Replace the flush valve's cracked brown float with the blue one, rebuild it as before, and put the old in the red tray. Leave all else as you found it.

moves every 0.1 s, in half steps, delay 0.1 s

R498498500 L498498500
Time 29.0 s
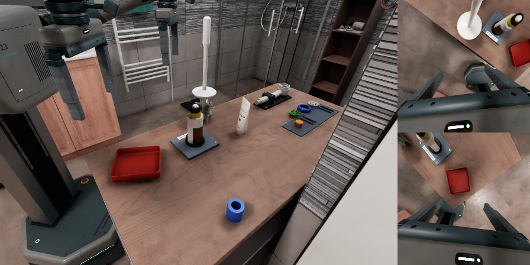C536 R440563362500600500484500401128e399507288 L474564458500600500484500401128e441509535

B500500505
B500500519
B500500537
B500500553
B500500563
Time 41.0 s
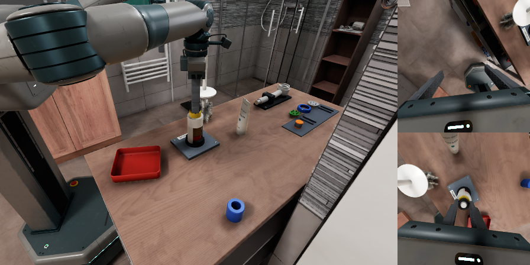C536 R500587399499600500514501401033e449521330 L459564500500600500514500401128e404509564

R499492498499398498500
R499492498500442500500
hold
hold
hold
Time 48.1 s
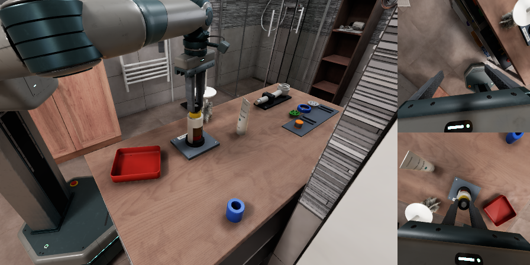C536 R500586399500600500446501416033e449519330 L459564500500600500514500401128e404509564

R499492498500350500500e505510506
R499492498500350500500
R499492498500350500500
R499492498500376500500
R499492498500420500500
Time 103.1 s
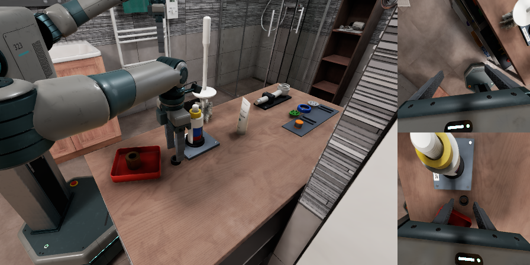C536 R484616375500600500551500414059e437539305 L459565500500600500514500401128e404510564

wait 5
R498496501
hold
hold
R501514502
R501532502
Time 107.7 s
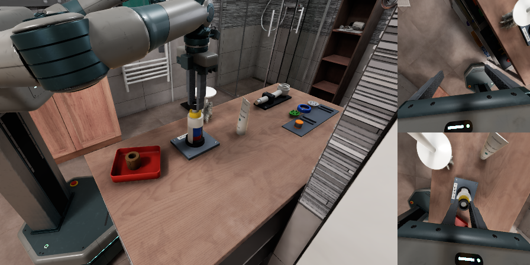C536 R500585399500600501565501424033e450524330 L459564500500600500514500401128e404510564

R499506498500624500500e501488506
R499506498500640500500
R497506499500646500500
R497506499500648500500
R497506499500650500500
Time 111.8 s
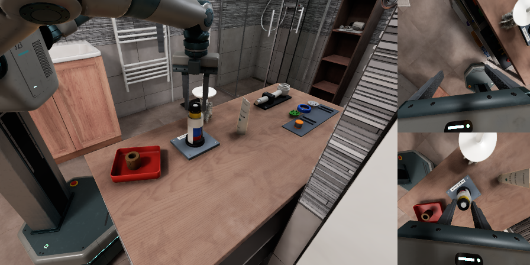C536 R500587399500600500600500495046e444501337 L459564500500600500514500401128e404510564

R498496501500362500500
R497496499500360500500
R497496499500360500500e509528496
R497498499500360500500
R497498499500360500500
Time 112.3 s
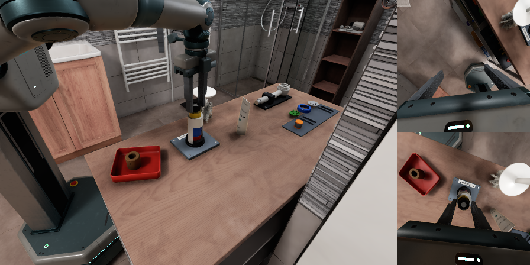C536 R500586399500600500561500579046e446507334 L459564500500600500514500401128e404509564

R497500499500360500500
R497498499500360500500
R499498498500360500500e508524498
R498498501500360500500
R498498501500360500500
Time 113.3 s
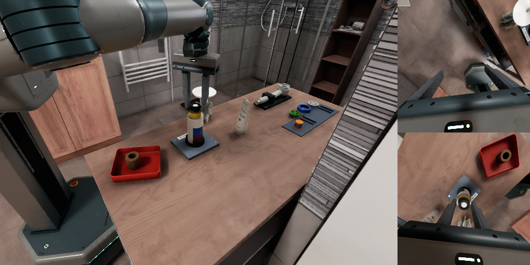C536 R500586399500600500404500527046e448517331 L459564500500600500514500401128e404510564

R497498499500360500500
R497498499500360500500
R497498499500360500500e506516504
R497498499500360500500
R497498499500360500500
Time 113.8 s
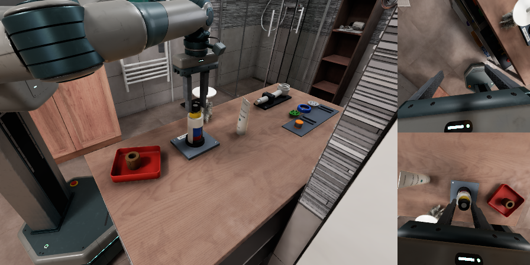C536 R500586399500600500424500435046e449520330 L459564500500600500514500401128e404510564

R498500501500362500500
R498498501500362500500
R497498499500360500500e505512506
R497498499500382500500
R497498499500424500500
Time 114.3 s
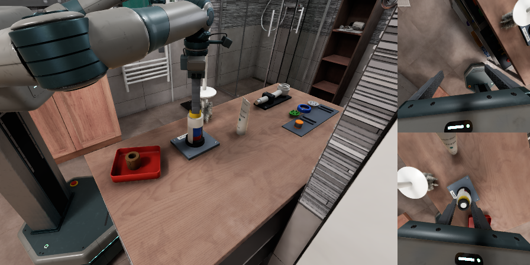C536 R500586399500600501511501401046e449523330 L459564500500600500514500401128e404510564

hold
hold
R498498501499498498474
hold
hold
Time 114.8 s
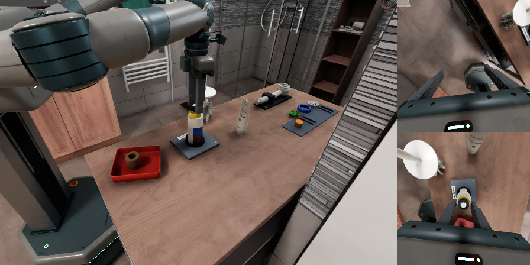C536 R500586399500600500543501410044e450524330 L459564500500600500514500401128e404510564

hold
R499498498500524500500
R499500498500566500500
R499500498500608500500
R499502498500630500500
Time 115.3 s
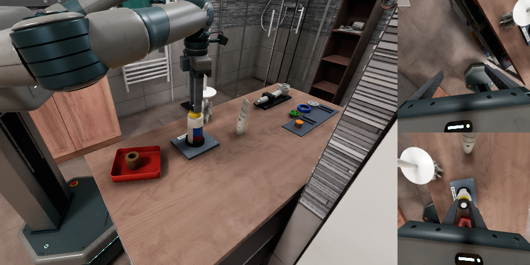C536 R500586399500600501525501403032e450524330 L459564500500600500514500401128e404510564

R497502499500640500500e498484505
R497504499500642500500
R497504499500642500500
R497504499500642500500
R497504499500642500500
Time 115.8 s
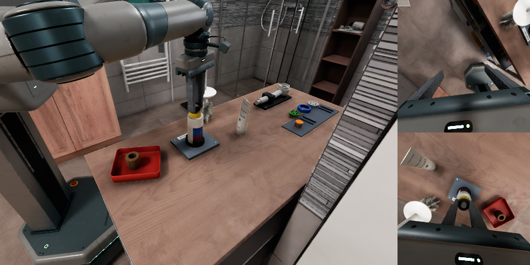C536 R500587399500600501434501425032e449521330 L459564500500600500514500401128e404510564

R497504499500644500500
R499504498500644500500e501484511
R500504500500644500500
R500504500500642500500
R500504500500642500500
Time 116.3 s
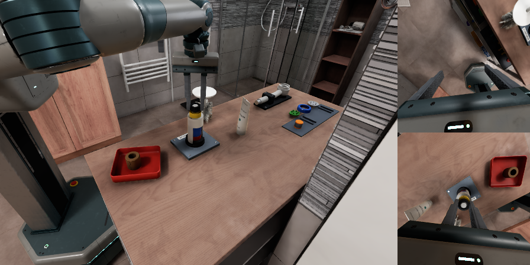C536 R500587399500600500401500514032e448517331 L459564500500600500514500401128e404510564

R500504500500644500500e499480512
R500504500500644500500
R500504500500644500500
R500504500500642500500
R500504500500642500500
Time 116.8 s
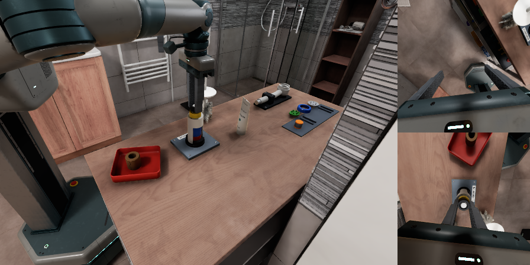C536 R499587399500600500458500591032e447513332 L459564500500600500514500401128e404510564

R501504497500642500500e497478512
R501504497500644500500
R501504497500644500500
R501504497500644500500
R501504497500644500500
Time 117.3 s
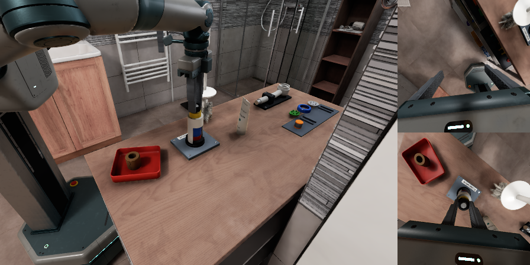C536 R499587399500600500554500584032e446508334 L459564500500600500514500401128e404510564

R501504497500644500500
R501504497500644500500e497472521
R501504497498642501500
R501504497498642501500
R498504496498618501500
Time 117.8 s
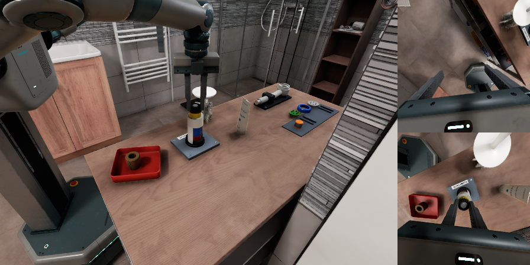C536 R500587400500600500600500501032e445503336 L459564500500600500514500401128e404510564

R498504496498578501500
hold
hold
hold
hold
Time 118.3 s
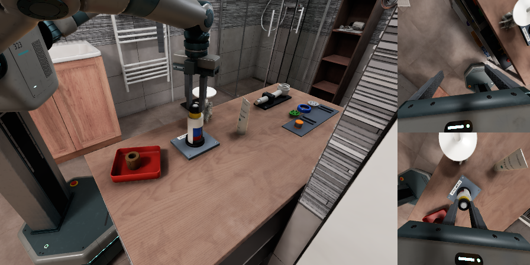C536 R500587400500600500591500458032e444499338 L459564500500600500514500401128e404510564

R498504496500498500514
hold
hold
R497498499
R496496500500494500500
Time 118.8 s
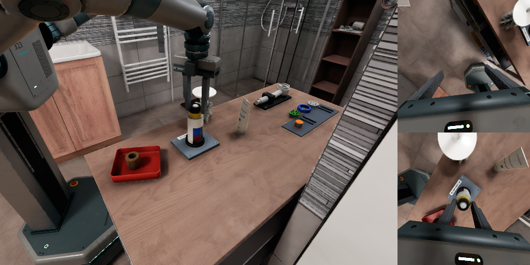C536 R500588399500600500591501458046e444500338 L459564500500600500514500401128e404510564

R497496499500458500500
R497496499500416500500
R497496499500382500500
R498496501500366500500
R498496501500362500500e510530493
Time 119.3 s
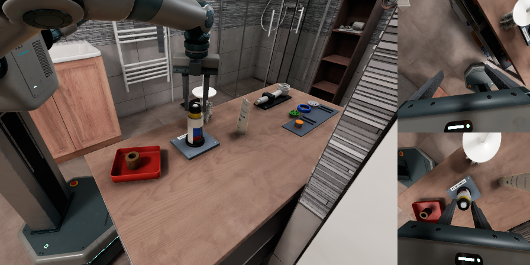C536 R500587399499600500600501502046e445502336 L459564500500600500514500401128e404510564

R497496499500360500500
R497496499502360499500
R497498499500360500500
R499498498500362500500
R499498498500362500500e507524497
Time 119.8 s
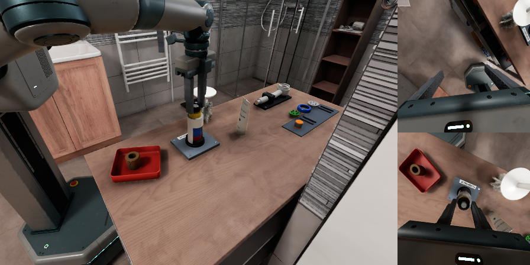C536 R500587399500600500554500584046e446508334 L459564500500600500514500401128e404510564

R498498501502362499500
R498498501502360499500
R497498499500360500500
R497498499500360500500
R497498499500360500500e507520501
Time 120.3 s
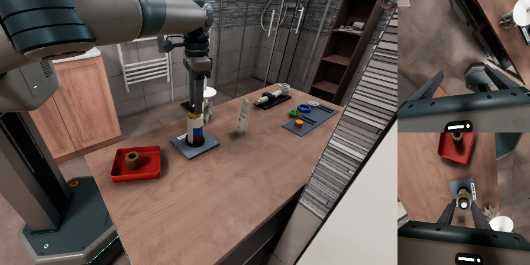C536 R500587399500600500462500592046e447513332 L459564500500600500514500401128e404510564

R497500499500360500500
R498498501500360500500
R497498499500362500500
R497498499500362500500
R497498499500362500500
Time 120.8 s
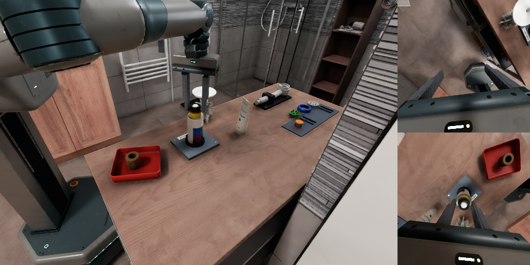C536 R500587399500600500402500520046e448517331 L459564500500600500514500401128e404510564

R497498499500360500500e505516502
R497500499500360500500
R498498501500360500500
R498498501500360500500
R498498501500360500500
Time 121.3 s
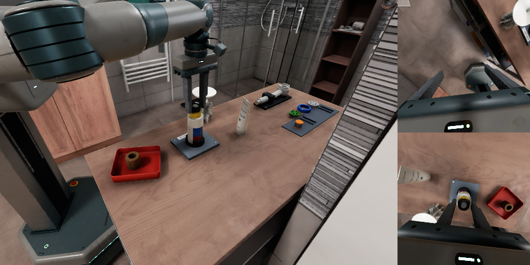C536 R500587399500600500428500430046e449520330 L459564500500600500514500401128e404510564

R497498499500362500500e507516506
R497498499500362500500
R497498499500362500500
R497500499500360500500
R497498499500368500500
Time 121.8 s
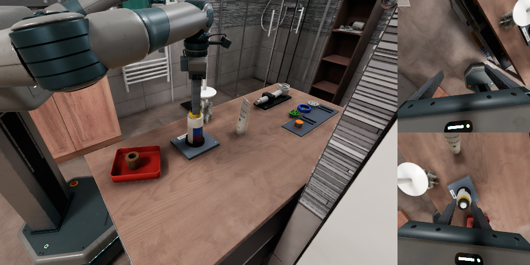C536 R500587399500600501517501401046e449524330 L459564500500600500514500401128e404509564

R497498499500404500500
R497498499500446500500
hold
R498498501499494498474
Re502494508
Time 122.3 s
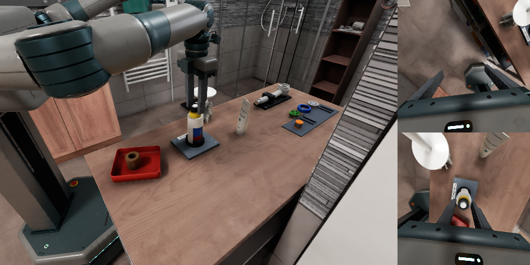C536 R500587399499600500564501423044e450526330 L459564500500600500514500401128e404509564

hold
hold
R499498498500508500500
R499498498500546500500
R499500498499590498500
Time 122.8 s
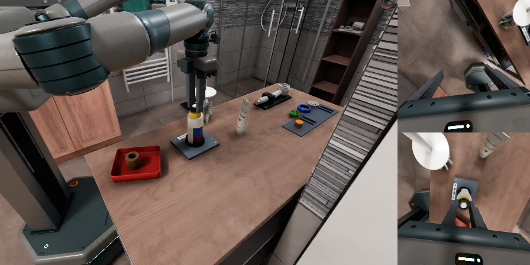C536 R500587399499600500563501422032e450525330 L459564500500600500514500401128e404510564

R499500498499624498500
R499502498499640498500e501488506
R499502498500644500500
R499504498498646501500
R499504498498646501500
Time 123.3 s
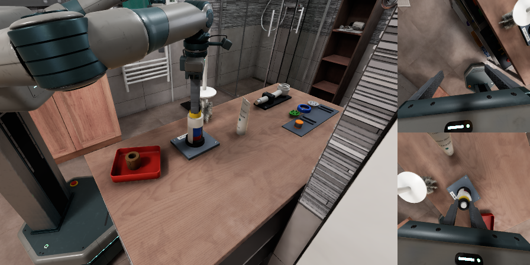C536 R500587399500600501482501402032e449523330 L459564500500600500514500401128e404510564

R499504498498646501500e500484509
R499504498498646501500
R499504498498646501500
R499504498500646500500
R499504498500646500500
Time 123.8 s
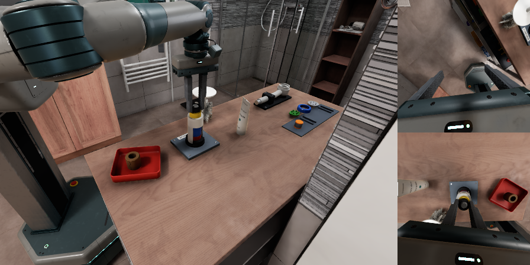C536 R500587399500600500407500464032e449520330 L459564500500600500514500401128e404510564

R499504498500646500500e498480510
R499504498500646500500
R499504498500646500500
R499504498500646500500
R499504498500646500500
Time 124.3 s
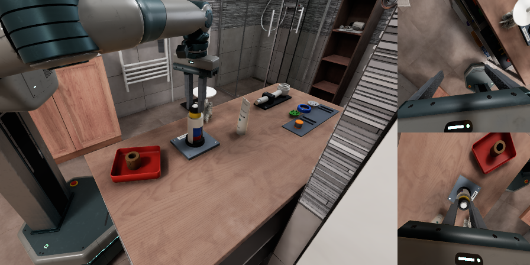C536 R500587399500600500420500560032e448516331 L459564500500600500514500401128e404510564

R499504498500646500500e499482512
R499504498500646500500
R499504498500646500500
R499504498500646500500
R499504498500646500500e498478514
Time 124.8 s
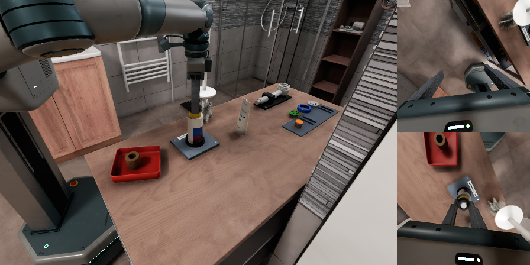C536 R500588399500600500509500600032e447512333 L459564500500600500514500401128e404510564

R499504498500646500500
R499504498500642500500
R499504498500624500500
R499504498500602500500
R499504498500584500500
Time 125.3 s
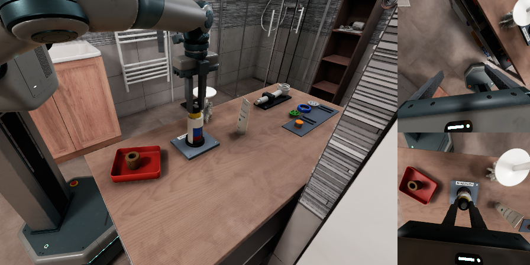C536 R500588399500600500590500544032e446506335 L459564500500600500514500401128e404510564

R499504498500574500500
R499504498500572500500e497484512
R499504498500570500500
R499504498500572500500
R499504498500568500500
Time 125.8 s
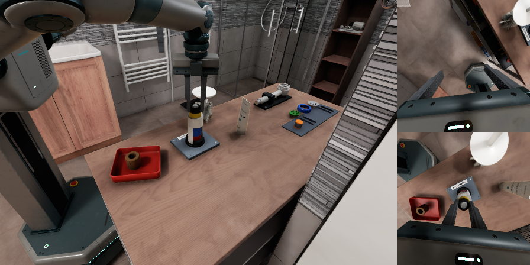C536 R500588399500600500600500500032e445503336 L459564500500600500514500401128e404510564

R499504498500552500500
R499502498500532500500
hold
hold
hold
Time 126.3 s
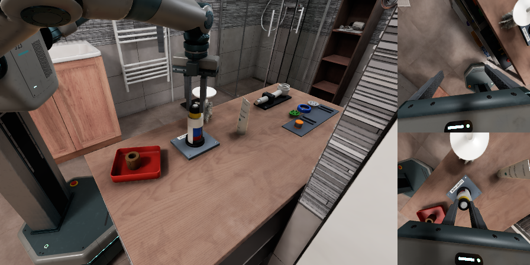C536 R500588399500600500597500474033e444501337 L459564500500600500514500401128e404510564

hold
R499502498500502500513
hold
hold
hold
R496496500500482500500
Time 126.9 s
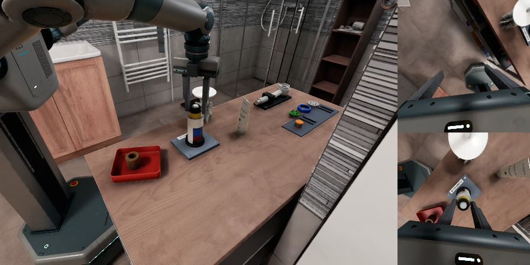C536 R500589399499600500596501473046e444502337 L459564500500600500514500401128e404510564

R497496499500450500500
R498496501500418500500
R498496501500400500500
R497496499500392500500
R497496499500392500500
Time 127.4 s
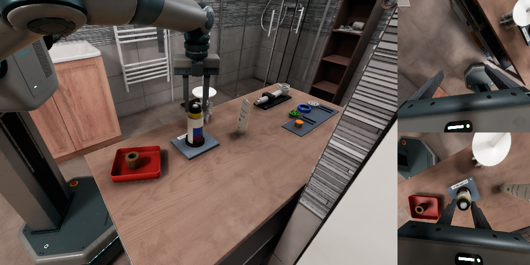C536 R500588399499600500599501516046e445504336 L459564500500600500514500401128e404510564

R497496499500410500500
R497498499500442500500
hold
hold
R497498499502498499474
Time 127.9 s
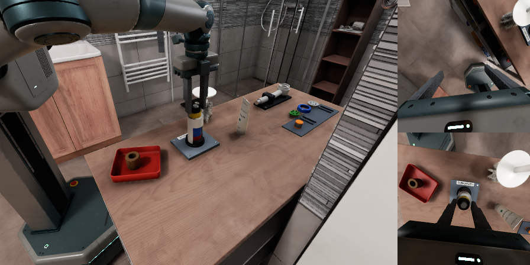C536 R500588399499600500580501559046e446507334 L459564500500600500514500401128e404510564

hold
hold
hold
R497498499499508498500
R497500499499524498500
R497500499500538500500e501492513
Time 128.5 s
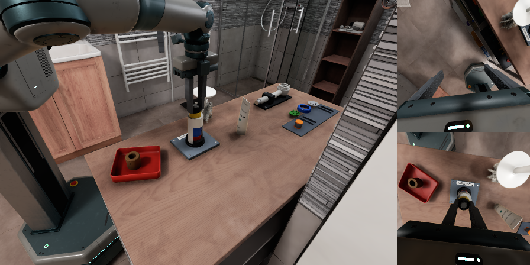C536 R500588399500600500581500559032e446507334 L459564500500600500514500401128e404510564

R497502499500548500500
R499502498500550500500
R499502498500554500500
R499502498500554500500
R500502500500554500500
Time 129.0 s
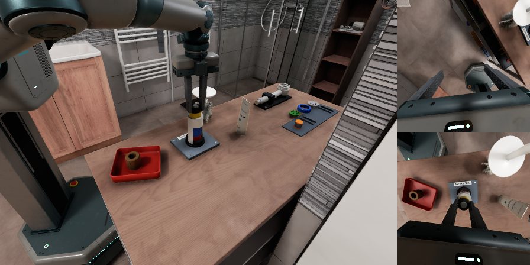C536 R500588399500600500594500535033e445505335 L459564500500600500514500401128e404510564

R498502501500546500500
hold
R498502501500516500500
hold
hold
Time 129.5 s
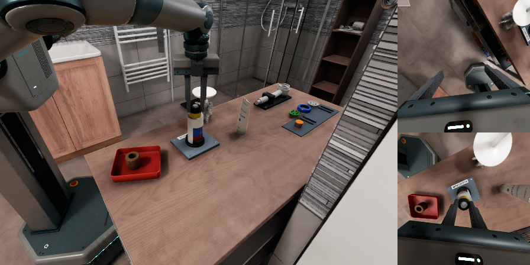C536 R500588399500600500600500509032e445504335 L459564500500600500514500401128e404510564

hold
R499502498500500500522
hold
hold
hold
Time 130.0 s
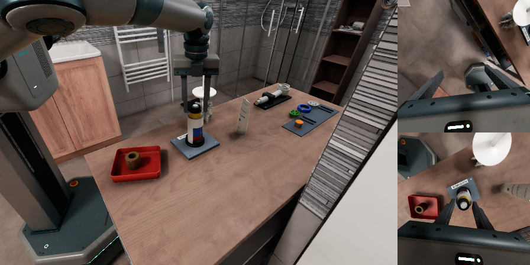C536 R500589399500600500600500508054e445504336 L459564500500600500514500401128e404510564

R496492500
R496476500
R496454500500500500526
R487424501
R473402504
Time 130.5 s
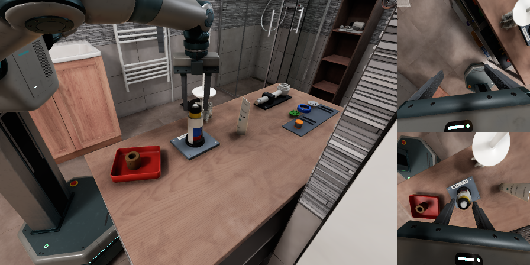C536 R500586399500600500600500508063e445503335 L459564500500600500514500401128e404510564

R444396508
R418406514
R399422514e458442482
R393438517
R407452513
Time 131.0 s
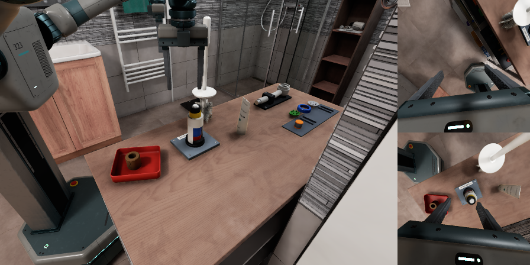C536 R489568401500600500600500508080e438493333 L459564500500600500514500401128e404510564

R425466511
R454480506
hold
hold
hold
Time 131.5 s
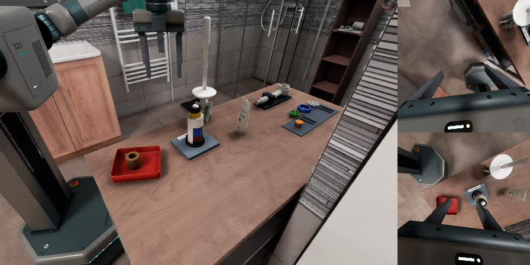C536 R475561403500600500600500508080e432486330 L459564500500600500514500401128e404510564

R497498499
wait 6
R496498497
hold
hold
R497498499
